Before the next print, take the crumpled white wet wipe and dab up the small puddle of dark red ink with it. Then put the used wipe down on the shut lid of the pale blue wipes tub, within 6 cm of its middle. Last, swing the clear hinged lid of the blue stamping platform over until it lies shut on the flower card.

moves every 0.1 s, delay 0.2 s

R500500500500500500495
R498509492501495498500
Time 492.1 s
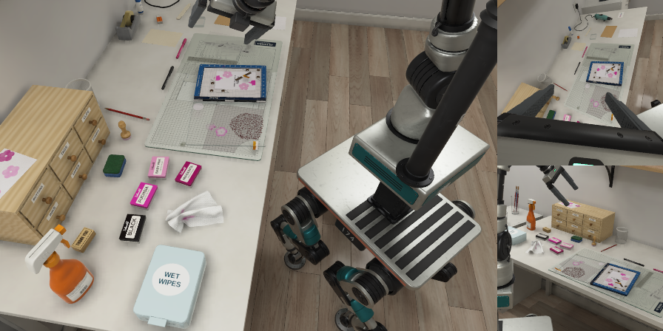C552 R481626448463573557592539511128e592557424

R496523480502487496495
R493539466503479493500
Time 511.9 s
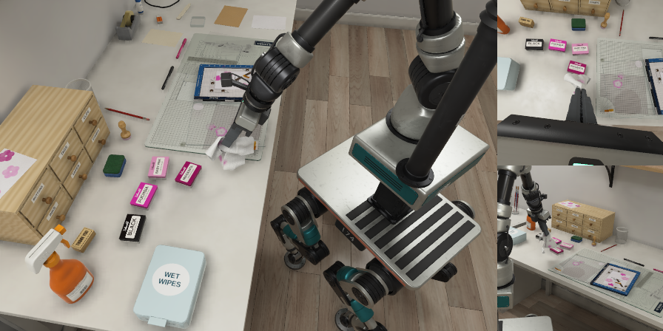C552 R482686409458590509522501597002e576563427

R470494421500487502500
R470494422500487502500
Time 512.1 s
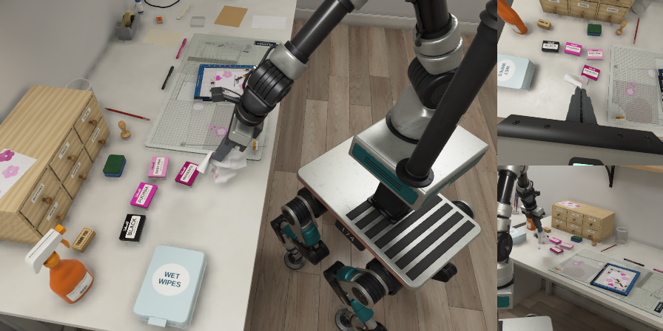C552 R477685396456590506514501599002e571565423

R470494421500486502500
R470494421500486502500
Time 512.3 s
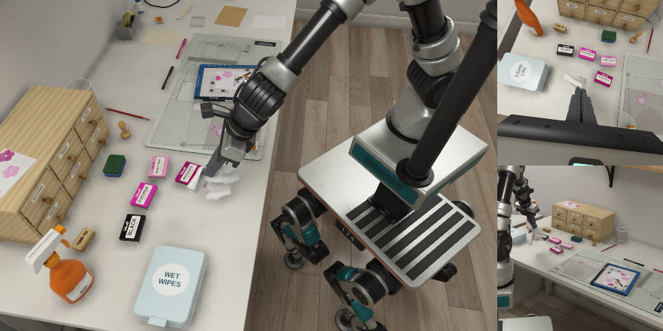C552 R473684386456590503509501600002e566568419

R470494420500486502500
R470495422500487503500
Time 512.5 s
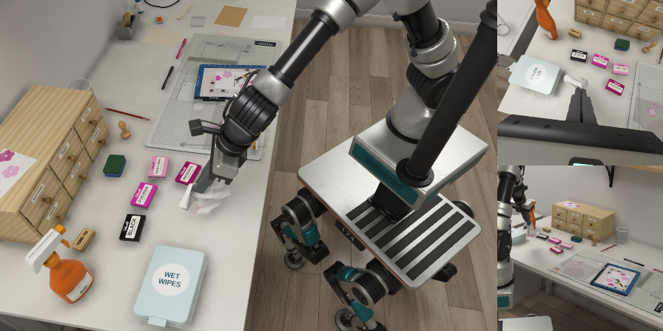C552 R467683370455589499499500600002e561572416

R471497423499487503500
R474508430499488502500
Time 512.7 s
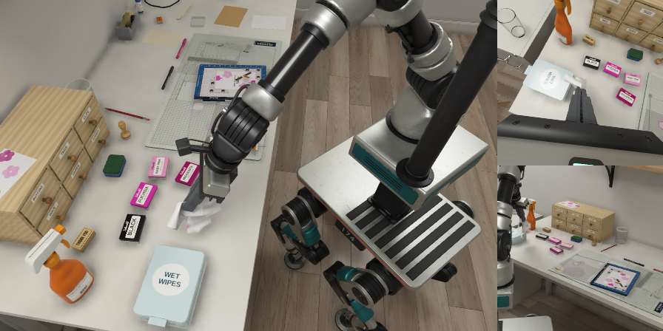C552 R462682357454589496491500600002e556577411

R478523441499490502500
R484540457500493502500
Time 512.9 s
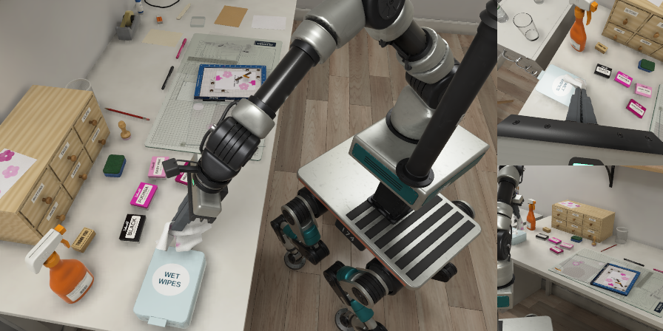C552 R459682347454588494486500599002e551583406

R490551474
R494552486
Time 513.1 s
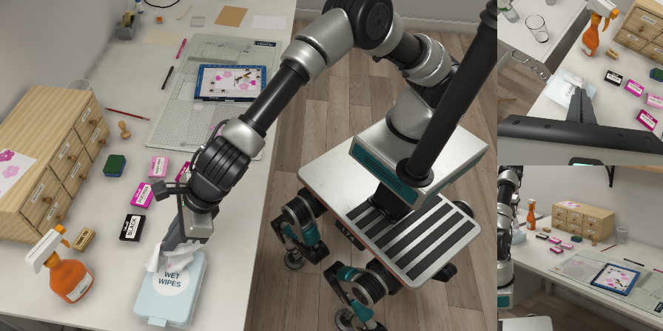C552 R454686335454588490479500598002e546591401

R497547493
R498538497
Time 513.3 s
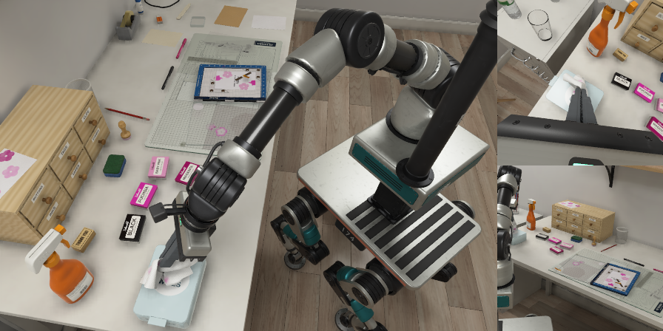C552 R452694330453588489477499597002e543597397

R500530499
R500521500
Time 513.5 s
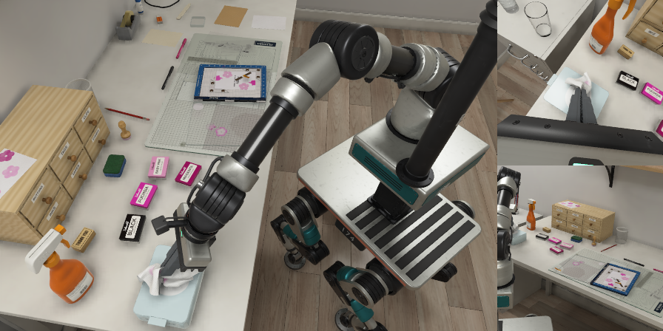C552 R452702329453588489477499597002e542602394

hold
hold
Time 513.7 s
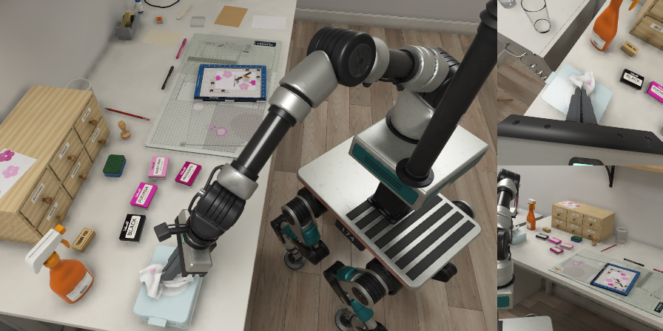C552 R452706329453587489477499597002e541604393

hold
hold
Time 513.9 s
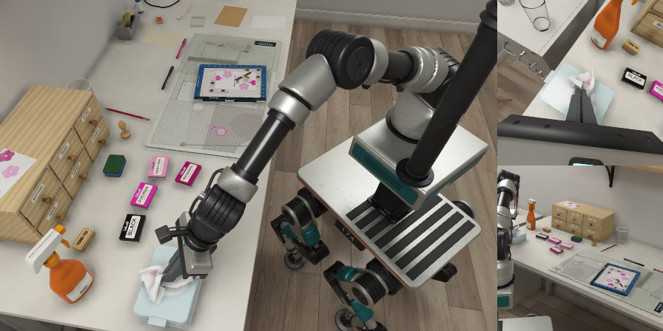C552 R452708329453587489477500597002e540605392

hold
hold
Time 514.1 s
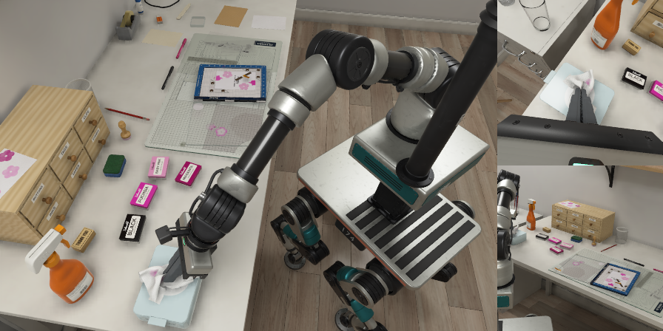C552 R452709329453587489477500597002e540605392

R500500500500500499540
R500500500500500500540
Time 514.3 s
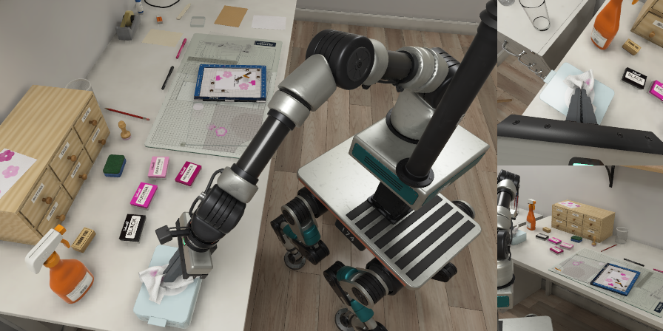C552 R452709329453587489477500597002e540605392

R500500500500500500540
R500500500500500500524
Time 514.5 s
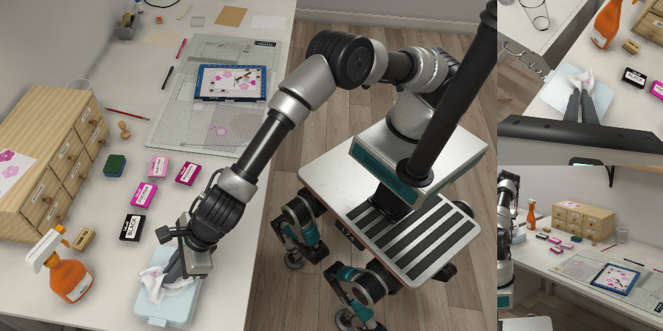C552 R452709329453588489477500597019e540606392

hold
hold
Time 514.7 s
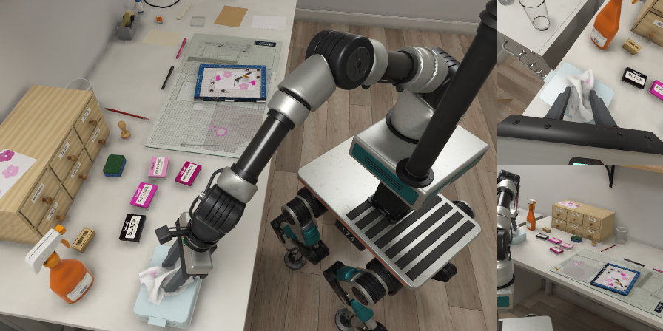C552 R452709329453587489477500597054e540606392

R502495501
R505483501
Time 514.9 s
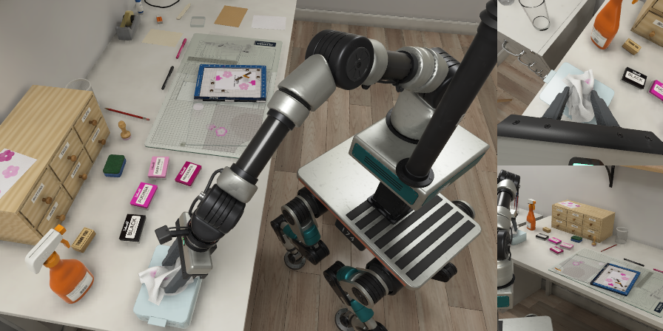C552 R452709329453588489477500597053e540606392

R510469503
R515456505499501500500
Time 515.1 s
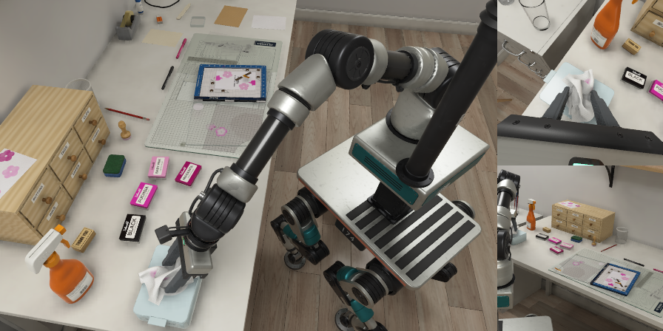C552 R452708329453588489477500597053e540605393

R519453514499505500500
R524457528499513499500e529456511
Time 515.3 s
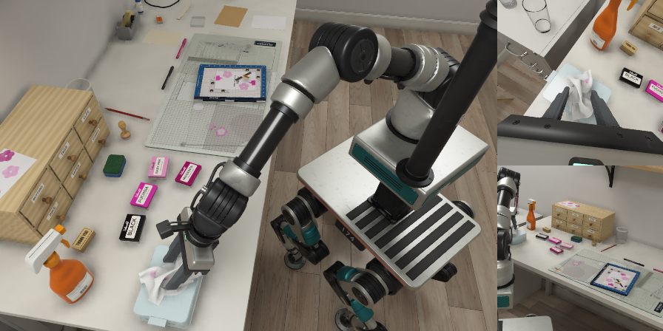C552 R454703330453588489477500597053e541602394

R527469543500521499496
R528485554499527498500
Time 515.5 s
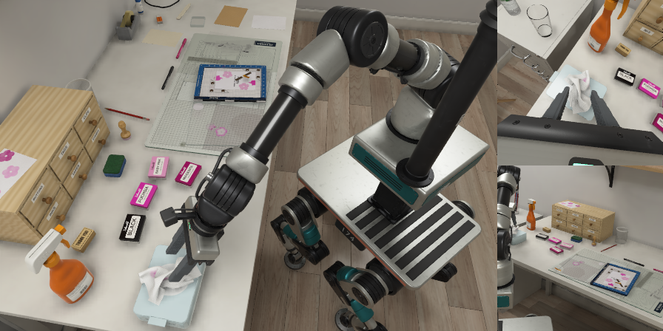C552 R457695332452587489479501598053e545596396

R527498560499530498497
R526506563499532498500
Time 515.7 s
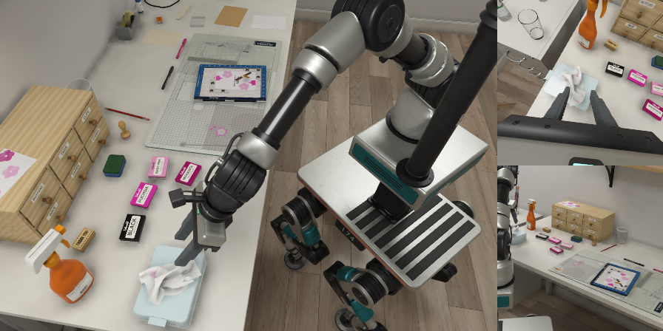C552 R461689339452588495492501600049e550589398

R526508563499533498500
R527508563499533498500
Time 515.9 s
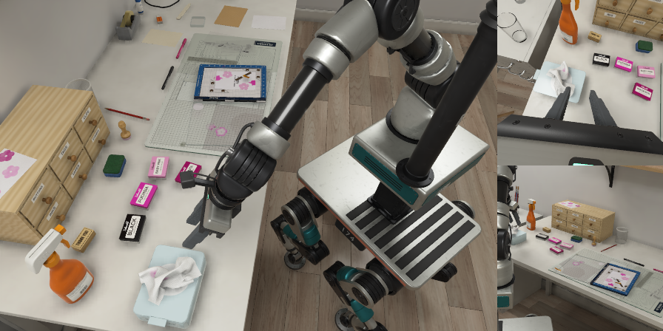C552 R466689349453588502509502600047e555583399

R527509564499534498495
R527509562499533498500
